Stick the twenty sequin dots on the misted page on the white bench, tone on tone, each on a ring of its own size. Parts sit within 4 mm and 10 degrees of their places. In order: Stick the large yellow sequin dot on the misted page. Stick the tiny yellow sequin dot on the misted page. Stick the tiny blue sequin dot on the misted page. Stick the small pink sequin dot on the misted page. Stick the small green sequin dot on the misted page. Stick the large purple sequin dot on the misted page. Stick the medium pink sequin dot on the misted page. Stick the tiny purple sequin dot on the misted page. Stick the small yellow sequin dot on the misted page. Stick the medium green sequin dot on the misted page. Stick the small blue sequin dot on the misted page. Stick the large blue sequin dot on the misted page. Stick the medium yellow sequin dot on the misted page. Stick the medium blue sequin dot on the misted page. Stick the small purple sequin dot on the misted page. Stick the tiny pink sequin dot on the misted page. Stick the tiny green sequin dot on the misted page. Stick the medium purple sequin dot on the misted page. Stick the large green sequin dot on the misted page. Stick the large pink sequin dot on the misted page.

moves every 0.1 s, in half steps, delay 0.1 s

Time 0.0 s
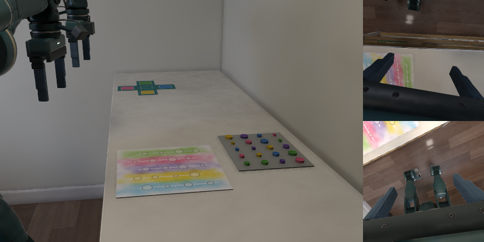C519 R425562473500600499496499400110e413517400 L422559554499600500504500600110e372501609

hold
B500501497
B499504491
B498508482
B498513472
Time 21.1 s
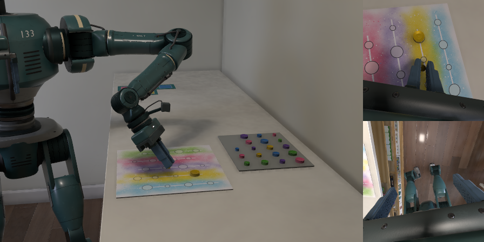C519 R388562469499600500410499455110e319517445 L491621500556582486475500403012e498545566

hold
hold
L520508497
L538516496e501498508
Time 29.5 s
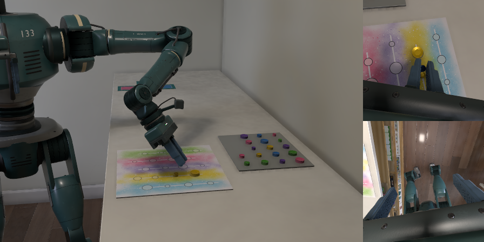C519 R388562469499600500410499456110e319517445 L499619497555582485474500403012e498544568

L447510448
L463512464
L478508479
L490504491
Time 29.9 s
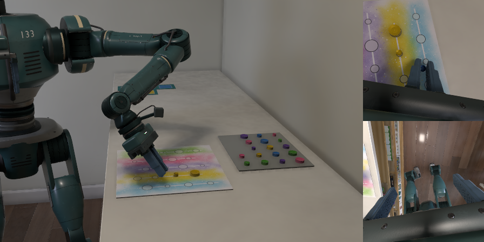C519 R388562469499600500410499455110e319517445 L487620486555582486474500403012e496545550

hold
hold
L522508496
L537518494
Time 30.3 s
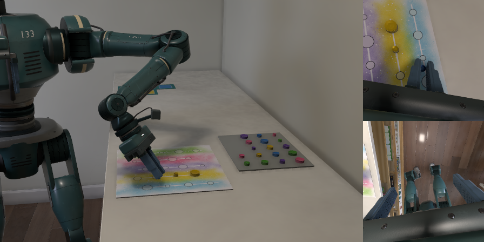C519 R388562469499600500410499455110e319517445 L486621485555582485474500403012e496545549

L534520494
L518518497e500500498
L506516499
L500514498500500500510
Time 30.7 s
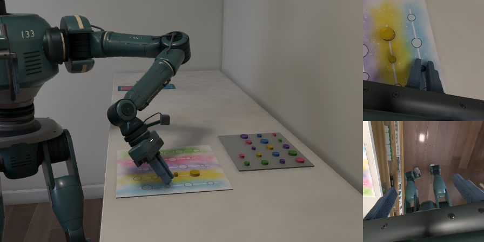C519 R388562469499600500410499456110e319517445 L492624484555582485474500403012e496546550

L500510500500500500508
hold
hold
L500498500
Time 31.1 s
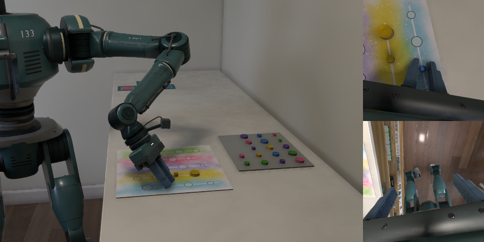C519 R388562469499600500410499456110e319517445 L492627484555582485474500403020e496546549

L498488500
L498478500500500500480
L498482500
hold
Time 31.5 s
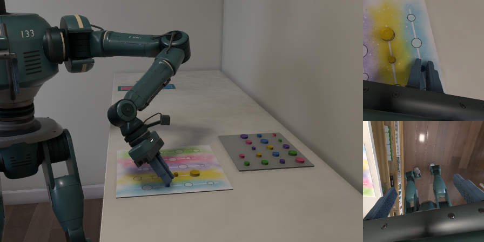C519 R388562469499600500410499456110e319517445 L492624484555582485474500403007e496546550

L500500500
hold
L500504500
L500508500
L500512500
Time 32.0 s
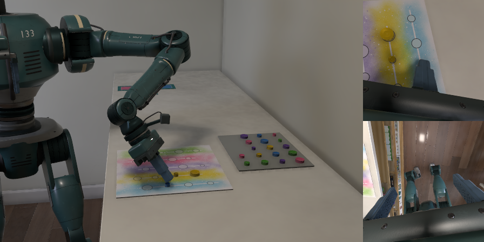C519 R388562469499600500410499456110e319517445 L492624484555582485474500403000e496545550

L500512500
L500508500
hold
L500498500
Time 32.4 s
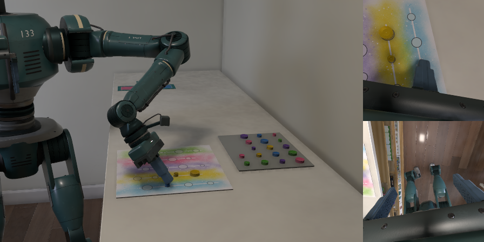C519 R388562469499600500410499456110e319516445 L492625484556582485474500403000e496546549

L502484502
L512472510
L524466522500500500529
L545474537
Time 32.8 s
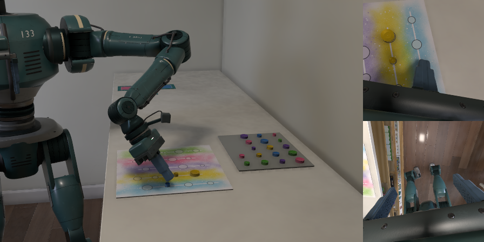C519 R388562469499600500410499456110e319517445 L493622484555582485474500403000e496545552

L561484549e509488578
L575492558e504496586
L582494565e500500595
L585496569e494508596
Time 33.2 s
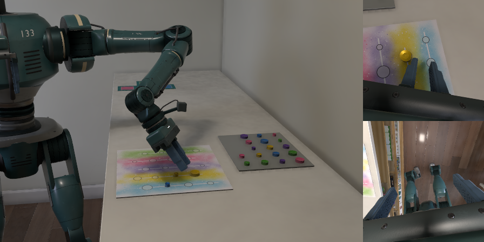C519 R388562469499600500410499456110e319516445 L505618494555582485474500403028e498543567

L585496571e487508591
L585500569e484510584
L585500569e482510574
L585504569
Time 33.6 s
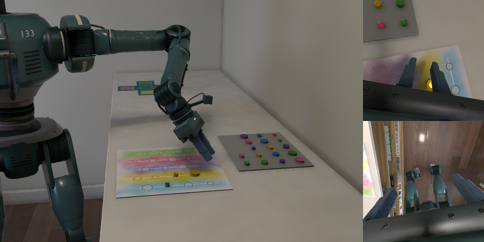C519 R388562469499600500410499456110e319516445 L522617508555582485474500403029e496545586

L583504569500500500500
L578506564
L566508554
L549510538
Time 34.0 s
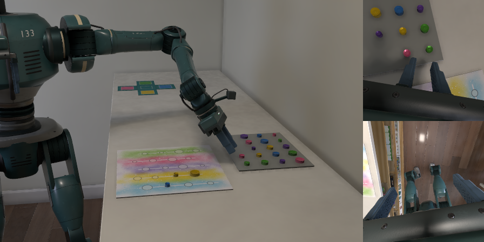C519 R388562469499600500410499456110e319516445 L538618520555582485474500403029e492547598

L533510525
L514506514
hold
L500500500
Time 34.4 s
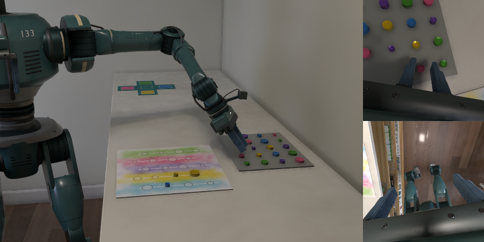C519 R388562469499600500410499456110e319516445 L548620528555582485474500403029e491547601

hold
L500502500
L500512500
L500524500
L500526498
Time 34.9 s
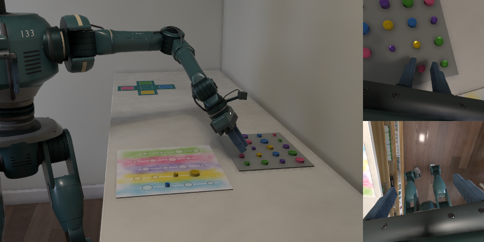C519 R388562469499600500410499456110e319516445 L548621528555582485474500403029e491547601

L500520500
hold
hold
hold
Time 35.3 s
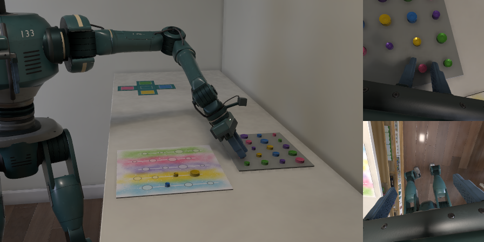C519 R388562469499600500410499456110e319516445 L548625528555582485474500403029e492547599

L500500500500500500495
L500502500
hold
hold
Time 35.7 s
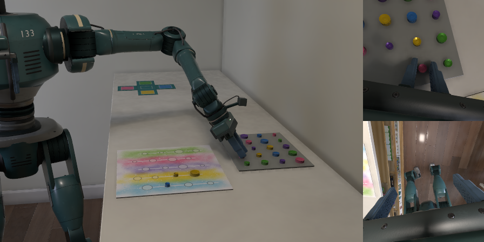C519 R388562469499600500410499455110e319516445 L548625528555582485474500403024e492547599

L500500500500500500486
hold
hold
hold
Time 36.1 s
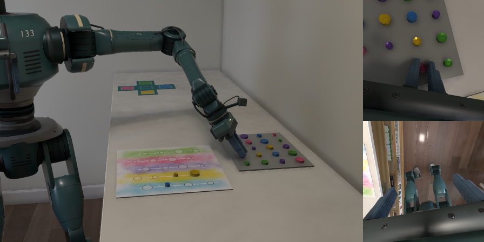C519 R388562469499600500410499456110e319516445 L548625528555582485474500403016e492547599

L500498500
L500492500
L498482500
L486470500500498500500
L467464499500494500500
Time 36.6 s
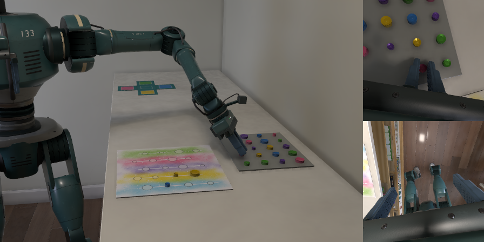C519 R388562469499600500410499456110e319516445 L547623528555582485474500403016e491547600

L445472499500488500500
L425484498500484500500
L409496499500480500500
L398500499500478500500
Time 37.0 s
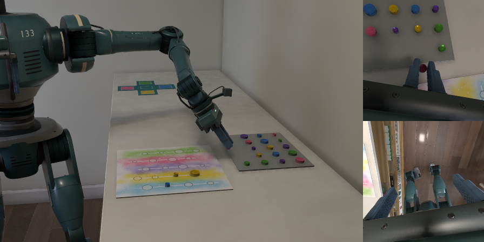C519 R388562469499600500410499456110e319516445 L534618528557582490483500401016e490547603

L394504497502476500500
L396506497502476502500
L404510498500480502500
L416512498500482500500
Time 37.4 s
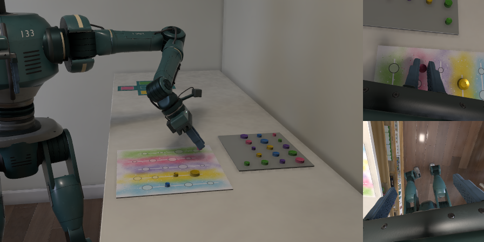C519 R388562469499600500410499456110e319516445 L513618528558582500500500400016e492547599

L437516498500486500500
L457516499500490502500e514496463
L480510499
L494502499
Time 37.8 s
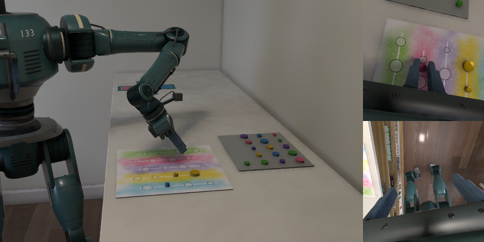C519 R388562469499600500410499455110e319516445 L501621528557582505509500400016e495547590

hold
hold
L521508503
L537516504
L533518505
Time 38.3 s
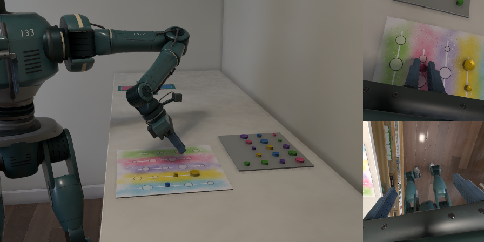C519 R388562469499600500410499456110e319516444 L502622528557582505509500400016e495547590

L517516503
L506516501
L502514500500500500510
L500510500500500500508
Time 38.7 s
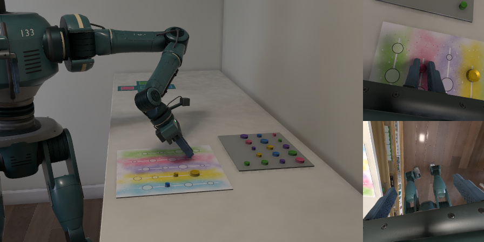C519 R388562469499600500410499456110e319516444 L506625529557582505509500400016e495547591

hold
hold
L500496500
L500486500
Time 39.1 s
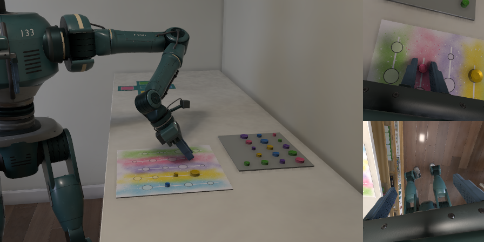C519 R388562469499600500410499456110e319516444 L506627529557582505509500400024e495547590

L500478498
L498484498
L498494500
hold
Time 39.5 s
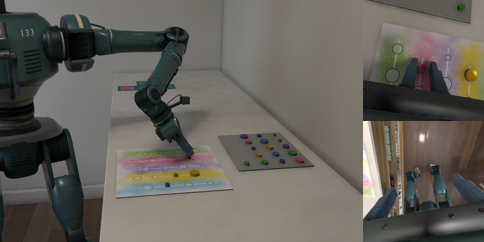C519 R388562469499600500410499456110e319516444 L506623528557582505509500400024e494547591

L502500500500500500476
L500500500
L500500500
hold
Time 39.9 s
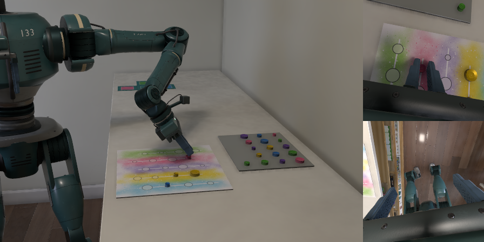C519 R388562469499600500410499456110e319516444 L506623529557582505509500400011e494547591

hold
hold
hold
L500504500
L500508500
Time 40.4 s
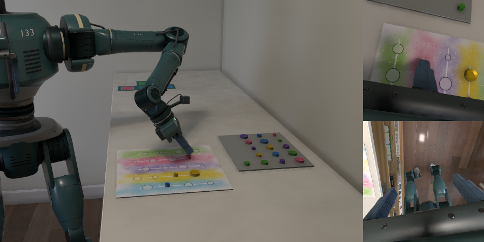C519 R388562469499600500410499456110e319516444 L506623529557582505509500400000e494547592

L500510500
L500510500
L500508500
hold
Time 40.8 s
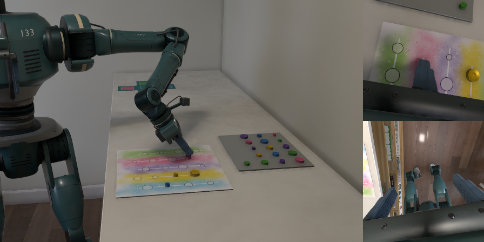C519 R388562469499600500410499456110e319516444 L506625529557582505509500400000e495547591

L500498500
L502484500
L513470496500504500500
L529464491500508500529
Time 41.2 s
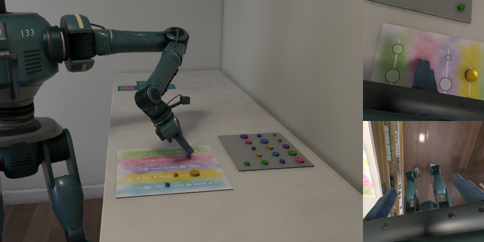C519 R388562469499600500410499456110e319516444 L507623528557582505508500400000e494547592

L550474485500512500500
L569484478500516500500
L585490474500518500500
L592492470500522500500
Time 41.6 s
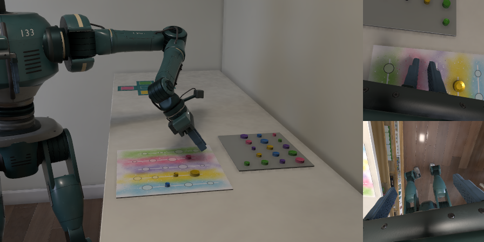C519 R388562469499600500410499456110e319516445 L518618525557582499499500400023e493546595

L596498470500522498500
L596500470500522498500
L589504473500522500500
L577508477500520500500
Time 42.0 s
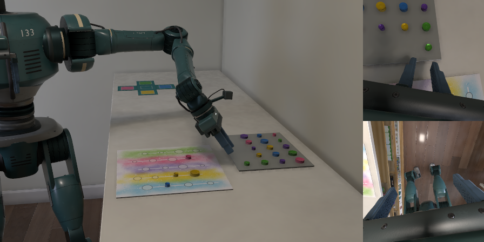C519 R388562469499600500410499456110e319516445 L539617518557582491483500401029e494546593

L556512483500514498500
L535512488500508498500
L515508493500504500500
L506502499
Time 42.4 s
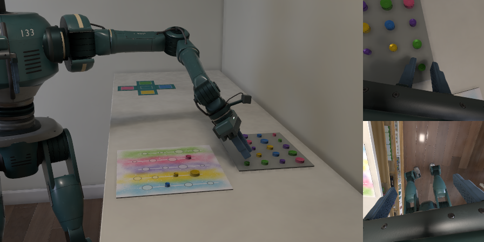C519 R388562469499600500410499456110e319516445 L549620515556582486474501403029e495546589

hold
L500500500
L500502498
L498516498
L498528500
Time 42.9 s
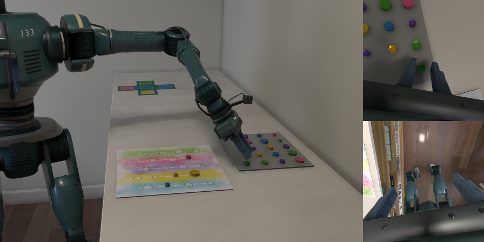C519 R388562469499600500410499456110e319516444 L549620515556582486474500403029e495546588

L500528500
L500520500
L500510500
hold
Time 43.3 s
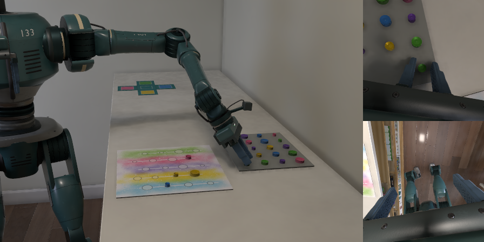C519 R388562469499600500410499456110e319516444 L549625515555582486474500403029e496547586

hold
L500500500500500500495
hold
hold
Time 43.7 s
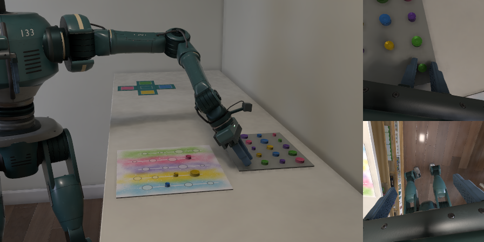C519 R388562469499600500410499456110e319516444 L549625515556582486474500403024e496547586

hold
L500500500500500500486
hold
hold
hold
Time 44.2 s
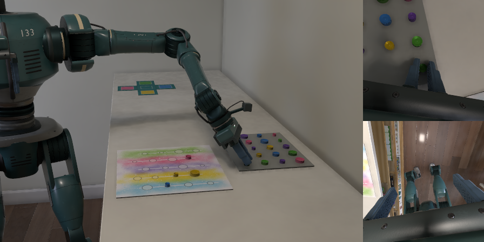C519 R388562469499600500410499456110e319516444 L549625515556582486474500403016e496547586

hold
L500492500
L498482500500502500500
L490472504500506500500
L481468507500512500500
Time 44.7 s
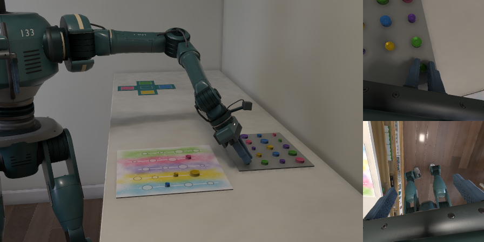C519 R388562469499600500410499456110e319516444 L549624515555582485474500404016e496547587

L465476512500520500500
L454488516500526500500
L444494517500532500500e474506561
L439496520500536500500e468510564
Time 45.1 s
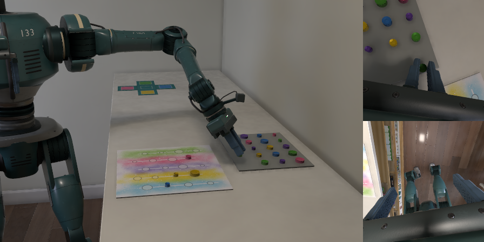C519 R388562469499600500410499456110e319516444 L543619517553582478461501408016e493546596

L435498521500538500500e463512567
L435498521500538502500e462510561
L435500521500538502500
L435500521500538500500
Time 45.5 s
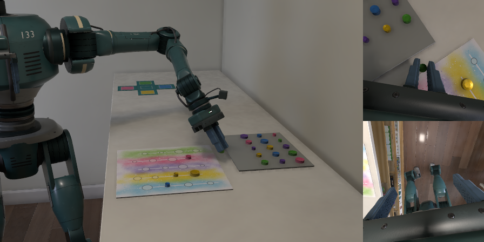C519 R388562469499600500410499455110e319517445 L529618522545582465438501422016e486549610

L433502523500538500500
L435500521500538500500
L435502521500540502500
L435502521500540502500
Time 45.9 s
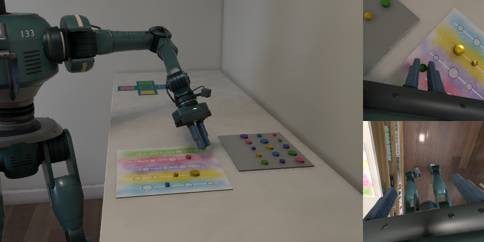C519 R388562469499600500410499456110e319516445 L515618526534582453419501442016e477549621

L433502523500538500500e461492535
L433502523500538500500
L433504521500538500500
L435504521500538500500
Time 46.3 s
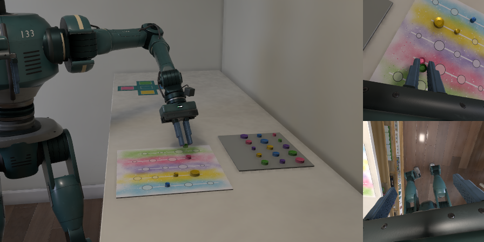C519 R388562469499600500410499456110e319517445 L501618531520582446406500467016e469546628

L435504523500540500500
L433504523500540500500e474486514
L433506523500538500500e474490514
L433508521500538500500e476494514
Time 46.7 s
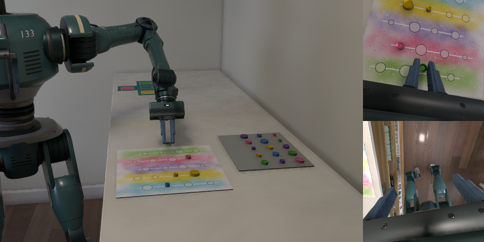C519 R388562469499600500410499456110e319516445 L489618536506581442400500491016e464542633

L439508520502536500500
L446508519500532502500
L460510515500524502500
L475508508500516500500
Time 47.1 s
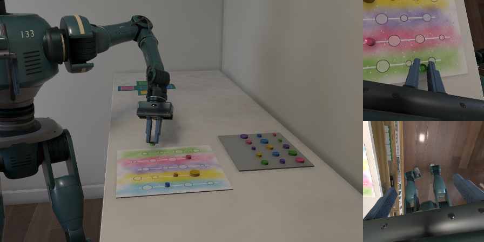C519 R388562469499600500410499456110e319517445 L476620540491582443401501517016e459540635

L487506504
hold
hold
hold
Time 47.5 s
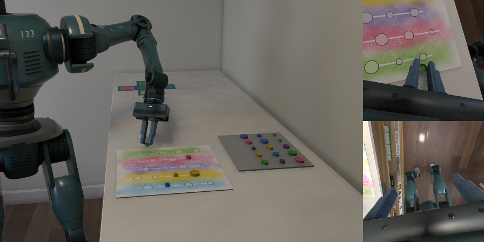C519 R388562469499600500410499456110e319517445 L471621542485582444403500526016e459540636

L497504480
L493510461
L494516464
L497516480
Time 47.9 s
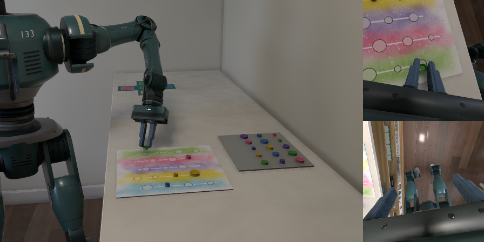C519 R388562469499600500410499456110e319517445 L470623537485582444404500526016e463541633

L499516494
L498514498500500500510
L500510500500500500508
hold
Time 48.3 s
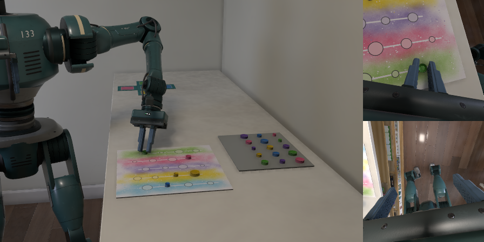C519 R388562469499600500410499455110e319517445 L469626536485582444403500526022e468541630

hold
L500496500
L500486500e489504508
L500478500
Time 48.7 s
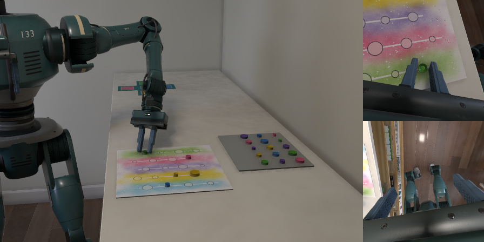C519 R388562469499600500410499456110e319517445 L469626536485582444403500526024e468541630

L500484502
hold
hold
L500500498500500500476
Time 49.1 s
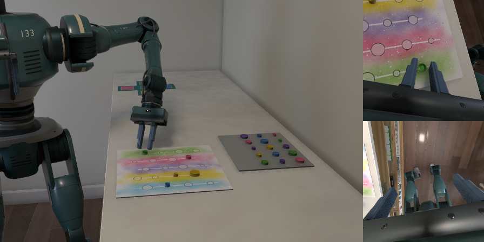C519 R388562469499600500410499456110e319516445 L469623536485582444403500526024e466541631

hold
hold
hold
hold
